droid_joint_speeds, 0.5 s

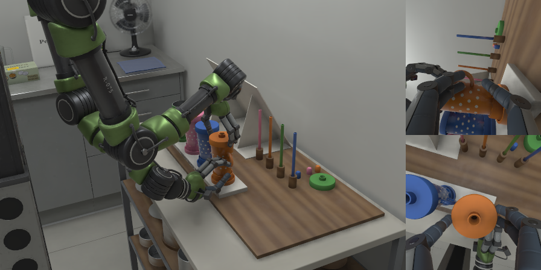R joints -18 10 101 41 -100 95, 506 -2 1084, 16 7 -98, 36 -93 -1, 74, tips 0 -45 145, 12 46 147, -12 46 147. L joints -61 5 62 -65 -62 101, 490 -60 997, 98 17 14, 13 2 -99, 30, tips 0 24 146, 12 -23 147, -12 -23 147. Torso joints 837. Base. Camera -38 -1155 1698, 35 83 -43, 91 -40 -4

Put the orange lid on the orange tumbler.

[-0.35, -0.13, 0.16, -1.23, 0.82, 2.00, 0.54, 0.000, -0.008, 0.002, 0.000, 0.007, 0.001, 0.000, 0.006, 0.001, 0.00, 0.00, 0.00, 0.00, 0.00, 0.00, 0.77, 0.000, 0.000, 0.000, 0.000, 0.001, -0.002, 0.000, 0.000, 0.000, 0.000, 0.000, 0.000, 0.000]
